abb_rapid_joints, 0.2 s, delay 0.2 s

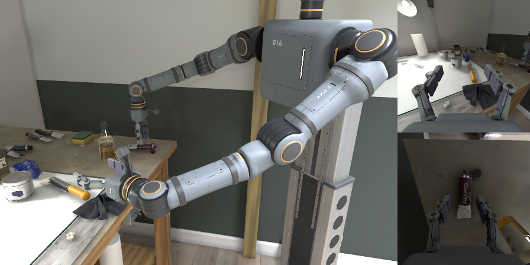R joints -11 70 68 78 -75 23, 343 -628 955, -5 5 -100, 72 70 0, 57. L joints 42 -14 35 86 -59 76, 668 -139 1104, 34 -94 0, -94 -34 0, 90. Torso joints 873. Camera 812 612 1484, -49 -79 -36, -85 53 0
T_ROB_R: MoveAbsJ [-11.4,70.3,67.7,77.7,-75.5,23.1], vmax, fine, tool0;
T_ROB_R: g_MoveTo 57.2;
T_ROB_L: MoveAbsJ [42.0,-13.9,35.2,86.5,-59.2,76.4], vmax, fine, tool0;
T_ROB_L: g_MoveTo 90.1;
Set_torso [872.9];

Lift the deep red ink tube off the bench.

T_ROB_R: MoveAbsJ [-5.1,62.6,62.8,68.9,-76.8,20.6], vmax, fine, tool0;
T_ROB_L: MoveAbsJ [41.9,-13.9,35.5,86.4,-59.2,76.5], vmax, fine, tool0;
